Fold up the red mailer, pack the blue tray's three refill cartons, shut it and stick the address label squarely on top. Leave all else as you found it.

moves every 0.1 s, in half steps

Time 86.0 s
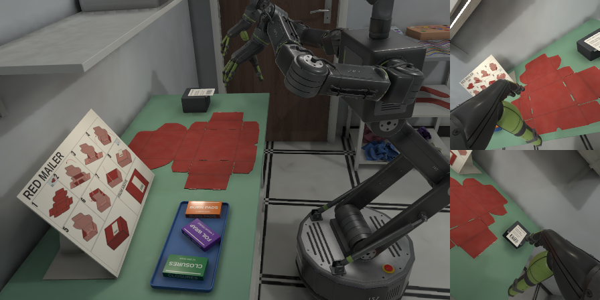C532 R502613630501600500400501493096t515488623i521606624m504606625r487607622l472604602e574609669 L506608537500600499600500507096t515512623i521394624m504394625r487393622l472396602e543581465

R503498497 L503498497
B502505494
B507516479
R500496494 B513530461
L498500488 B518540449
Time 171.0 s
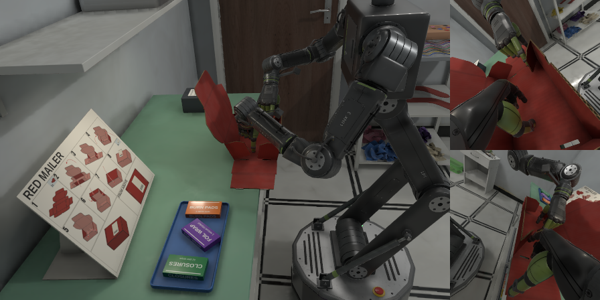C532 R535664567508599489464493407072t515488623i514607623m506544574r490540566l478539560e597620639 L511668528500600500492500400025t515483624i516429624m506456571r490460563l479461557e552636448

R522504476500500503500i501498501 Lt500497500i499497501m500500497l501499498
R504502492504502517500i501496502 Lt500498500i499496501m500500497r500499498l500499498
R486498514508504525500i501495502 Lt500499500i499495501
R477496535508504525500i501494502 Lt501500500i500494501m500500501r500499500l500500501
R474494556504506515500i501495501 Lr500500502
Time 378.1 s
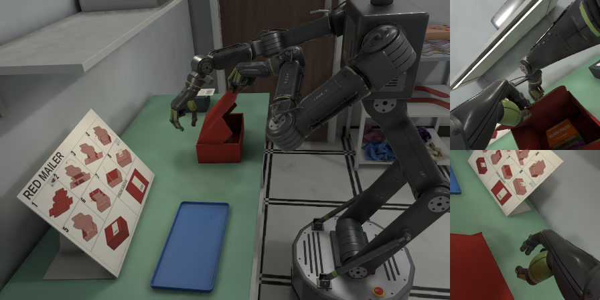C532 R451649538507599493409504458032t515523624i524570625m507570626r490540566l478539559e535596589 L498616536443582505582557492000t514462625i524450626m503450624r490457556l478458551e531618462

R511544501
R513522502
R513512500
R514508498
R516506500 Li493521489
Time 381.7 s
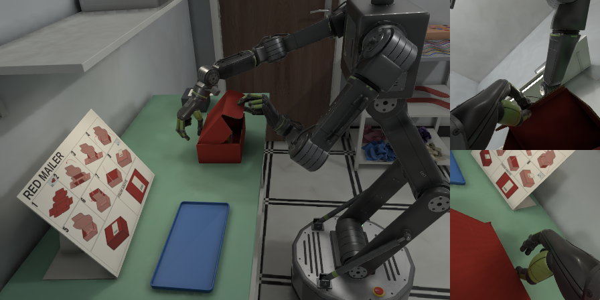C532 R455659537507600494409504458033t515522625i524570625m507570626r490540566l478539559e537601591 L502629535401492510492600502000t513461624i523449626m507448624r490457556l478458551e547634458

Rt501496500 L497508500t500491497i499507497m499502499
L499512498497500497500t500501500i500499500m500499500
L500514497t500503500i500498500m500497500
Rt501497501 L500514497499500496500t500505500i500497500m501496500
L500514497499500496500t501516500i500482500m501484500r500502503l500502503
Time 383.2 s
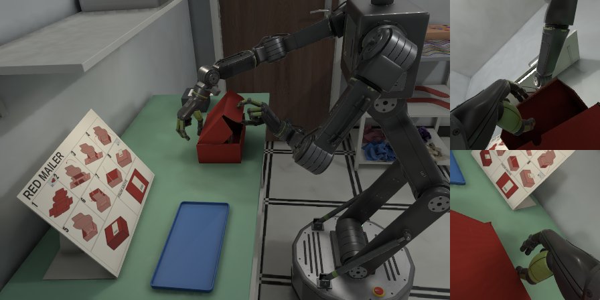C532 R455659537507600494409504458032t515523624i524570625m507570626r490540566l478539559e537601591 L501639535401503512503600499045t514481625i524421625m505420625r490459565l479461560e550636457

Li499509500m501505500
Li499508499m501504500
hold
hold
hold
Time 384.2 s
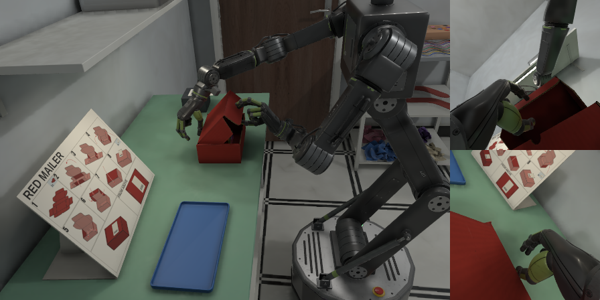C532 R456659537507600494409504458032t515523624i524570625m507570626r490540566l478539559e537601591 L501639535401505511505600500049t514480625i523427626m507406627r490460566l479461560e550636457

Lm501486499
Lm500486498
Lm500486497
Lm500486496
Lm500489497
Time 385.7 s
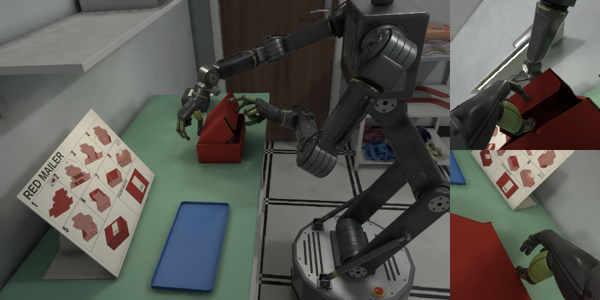C532 R456659537507600494409504458031t515523624i524570625m507570626r490540566l478539559e537601591 L501642535411544510544590495062t514481625i523429625m508378622r490460566l479461560e550636452

L494502500495500463500
L496498501495500463500e490492501
L494500500495498463500m501503502
L494500500496498461500m501507503
L497504500496500464500m501509504
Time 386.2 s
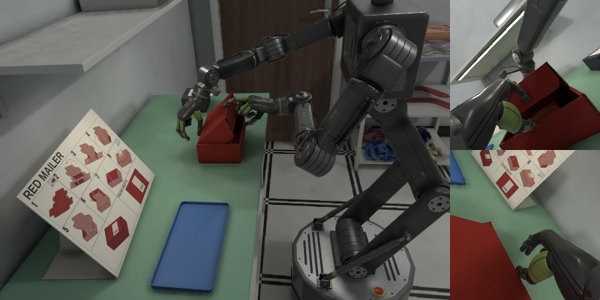C532 R456659537507600494409504458031t515523624i524570625m507570626r490540566l478539559e537601591 L501643535430571508571570492060t514481625i523434624m508377622r490460566l479461560e549635452

L502510499498500473500m500509504
L504518499499500483500
L507524499m499504501e502500499
Rt502497500 L507528499499500498500m498503500
L507530499499500508500m498501499
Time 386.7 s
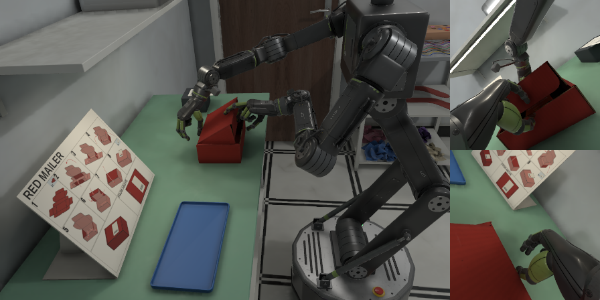C532 R456659537507600494409504458031t515524624i524570625m507570626r490540566l478539559e537601591 L503649535437577507577564491059t514481625i522435624m507378622r490460566l479461560e550635452

L507532499502500514500m499501500
L509530498502500514500m499500501
L513526497501500510500m500502502
Rt501497501 L509516498m501504503
L504506499m502508504
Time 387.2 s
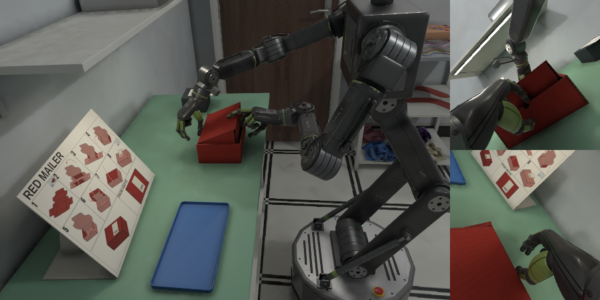C532 R456659537507600494409504458032t515523624i524570625m507570626r490540566l478539559e537601591 L504654534430571508570571491062t514481625i523434624m508373621r490460566l479461560e553637451

Lm502512505
Lm502513505
Lm501513505
Lm500512504
Rt501499500 L501500502500500500500m499510503
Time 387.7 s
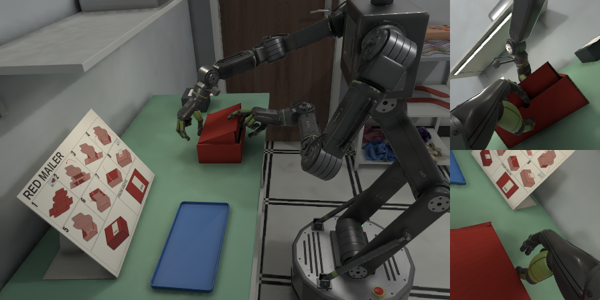C532 R456659537507600494409504458033t515522625i524570625m507570626r490540566l478539559e537601591 L504654534430571508570571492059t514481625i523435624m509377623r490460566l479461560e554637451

Lm499509503
Lm498507502
Rt500501500i500499500m500499500 L504496499499500490500
L507486499498500476500m498506501
Rt500502500 L509480498496500467500m498506501e484490506
L509478498496500464500e479490510
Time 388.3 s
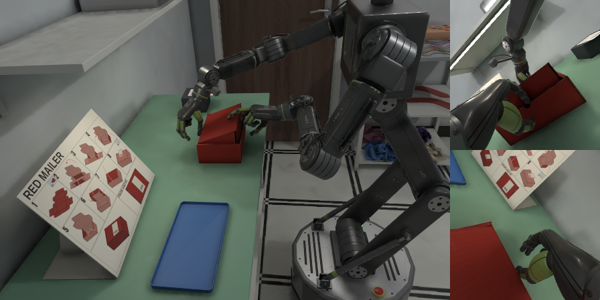C532 R456659537507600494409504458030t515524625i524569625m506569626r490540566l478539559e538601591 L506653534441580507579560490059t514481625i522436624m507377621r490460566l479461560e552636451

R499474511500502503500 L507478499497500463500m498506503e480492514
R490434532 L507478499496498461500m499506504e483492520
R497410555499506508500 L510482499495498463500m500505504e484492521
R521418577499512517500 L510490499496498464500m501506504e487494522
R544436592498518525500 L512502498497500466500
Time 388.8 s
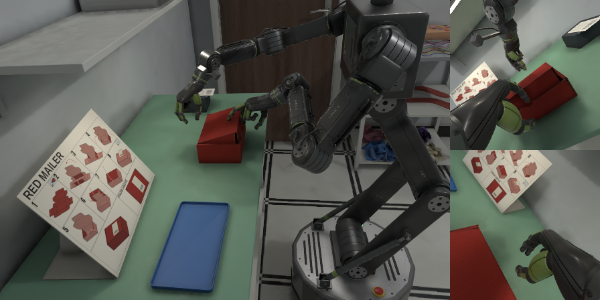C532 R456644547499600493407497462029t515525625i524569625m506569626r490540566l478539559e540596605 L509649534470595503595530489061t514481625i523432625m508377623r490460566l479461560e548634456

R554446601497520531500 L513510500497500469500
R560460604497522531500 L511518501496500477500m500505501
R557472607497522531500 L509524498498500488500m500502500
R553484609499520533500 L505526496m500499498
R552494611499520533500 L503522497m500499498
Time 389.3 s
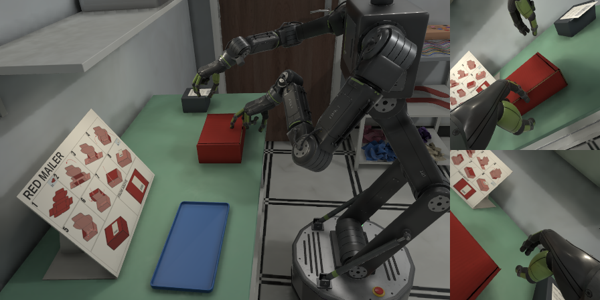C532 R469634576469595494407468481029t515525625i524569625m506569626r490540566l478539559e563600635 L511653534486599501598514488061t514481625i523432625m508376622r490460566l479461560e549635457

R549502613497522531500e607512564 L502516499m499500498
R545506612497522531500e604508551 L500512497m499502501
R542510614499520533500 L497510497m500506504
R540516613499520533500 L497510497m501505505
R536518601498520528500
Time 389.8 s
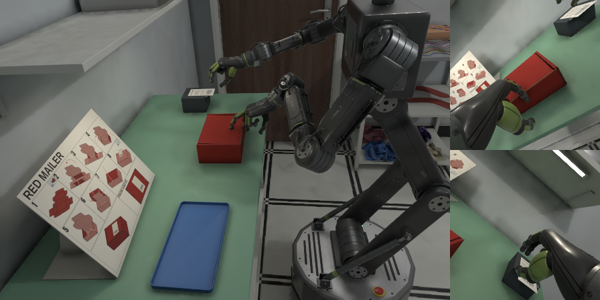C532 R479635604444583501417444498029t515525625i524569625m506569626r490540566l478539559e592603648 L512655534484599502598516488063t514481625i523432625m507374620r490460566l479461560e550636457

R527518582500516521500 Lm502506505
R518516561500512516500 L497510497499500493500m502509505
R512512542500510513500e530510498 L497510497m502513506
R508508525 L497510497m502513505
R502504512500502503500
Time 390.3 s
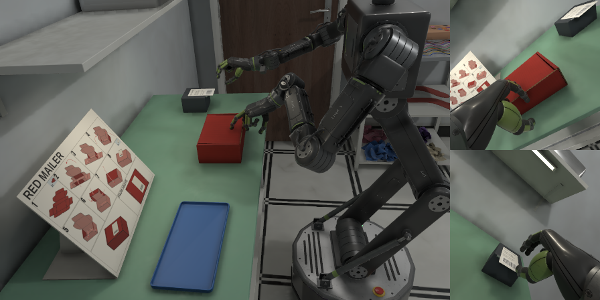C532 R485639622431572507428431507029t515525625i524569625m506569626r490540566l478539559e604606648 L511655534483599502598517488062t514481625i523432625m508374622r490460566l479461560e550636457

R498500501 Lm501511504
hold
Lm499510503
hold
Lm498511504
R497500497 Lm498513505
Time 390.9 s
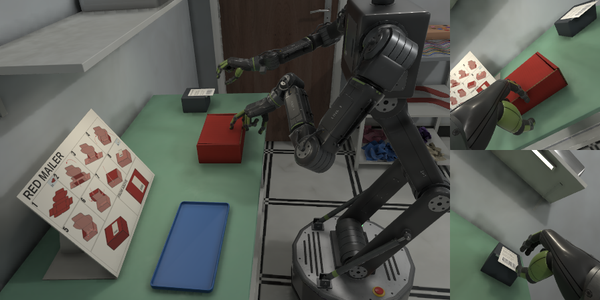C532 R485639623431572507429431508029t515525625i524569625m506569626r490540566l478539559e604606648 L511655534483599502598517488062t514481625i523432625m508375621r490460566l479461560e550636457

hold
Lm499513505
Lm500512505
Lm501512505
R500500497501500502500 L502508496
R497516497502500514500 L502486493m501511505
R495536497502500527500 L504458492
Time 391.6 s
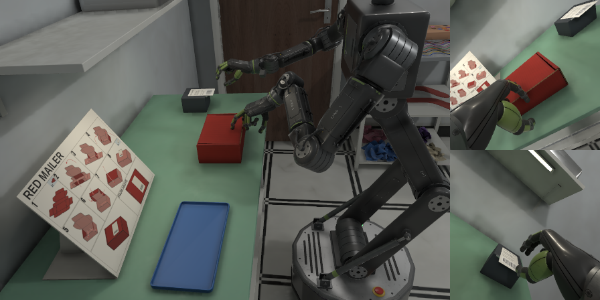C532 R484642623426567507433426507029t515525625i524569625m506569626r490540566l478539559e604610646 L511653533485599501598515488059t514481625i523432625m509382624r490460566l479461560e549635457

R493544498503500529500e526614423 L502448493m500509504e476486512
R491540502504502523500e513596423 L502456496m498497499
R487538503503502519500e495564439 L503466495m497492497
R474534501503500516500 L502474496m497492497
R466528500502500514500 L500480497m498495498
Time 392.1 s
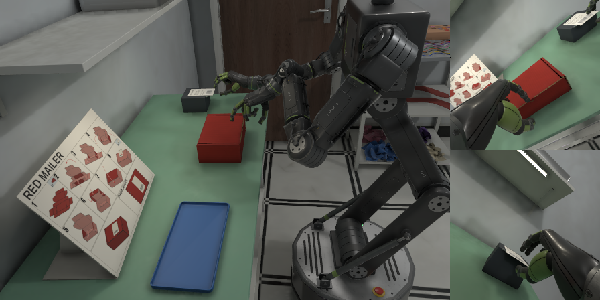C532 R478652624415552509448415506029t515525625i524569625m506569626r490540566l478539559e605631630 L512644532486599501598514488060t514481625i523432625m505378623r490460566l479461560e545633459

R465516499
R472502501 L502494499m499499499
R482496500
R489496499
R495496497
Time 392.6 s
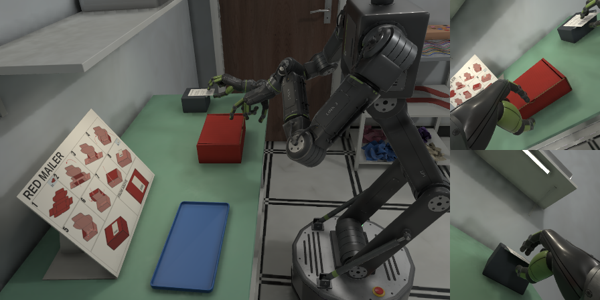C532 R472654624414550509450413506029t515525625i524569625m506569626r490540566l478539559e598631628 L512643532486599501598514488061t514481625i523432625m504377622r490460566l479461560e545632460

R499496498
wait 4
R503496497 L502498496
hold
R503496497
hold
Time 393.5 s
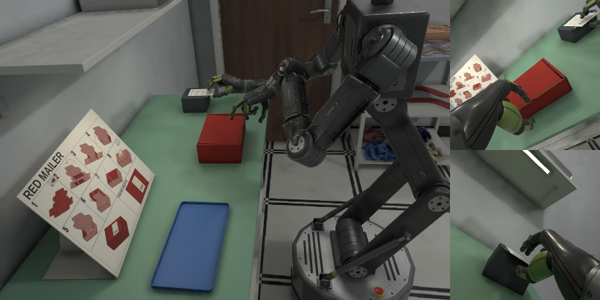C532 R472654624414550509450413506029t515525625i524569625m506569626r490540566l478539559e597631628 L512643532486599501598514488061t514481625i523432625m504377622r490460566l479461560e545632459

hold
Rt500502500i500499500m500498500
R502496499t500506500i500495500m500494500
hold
Rt500505500i500495500m500494500
Rt500505500i500495500m500494500
Rt500505500i500495500m500494500
